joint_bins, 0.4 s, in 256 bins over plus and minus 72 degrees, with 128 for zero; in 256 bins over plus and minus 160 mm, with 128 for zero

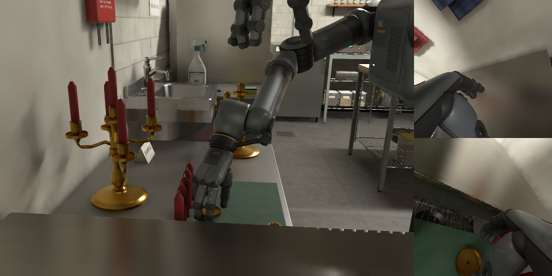R joints 77 -4 -92 52 73 -32 15, 551 272 874, 1 0 -100, 43 90 0, 67, tips 16 5 123, 27 88 125, 6 88 124, -13 40 67. L joints -6 85 36 121 68 -99 54, 461 490 1261, 0 0 -100, -82 -58 0, 96, tips 17 13 122, 29 -106 123, 6 -107 125, -18 -107 121. Torso joints 727. Base. Camera 510 1035 1280, 8 -95 -30, -100 -8 1

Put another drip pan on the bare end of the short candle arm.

123 121 127 116 131 131 120 177 128 128 128 128 128 128 128 128 128 128 128 128 128 128 128 128 128 128 128 255 128 128 128 128 128 128 128 128 128 128 128 128 128 128 128 128
